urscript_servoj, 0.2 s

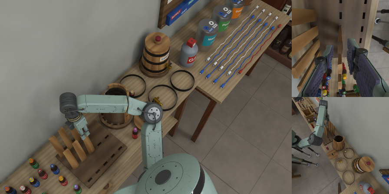R joints 23 124 -70 92 -47 111 142, 565 231 210, -13 -7 -99, -85 -50 15, 27. Torso joints 611. Base. Camera -23 193 1496, 46 -21 -86, -33 -94 6
servoj([0.3958, 2.1581, -1.2237, 1.6007, -0.8261, 1.9333, 2.4738])
rq_move(198)
set_torso([0.611])
set_base([0.000, 0.000, 0.0000])

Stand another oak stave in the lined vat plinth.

servoj([0.4187, 2.1353, -1.2328, 1.6653, -0.8398, 1.8889, 2.4892])
rq_move(211)
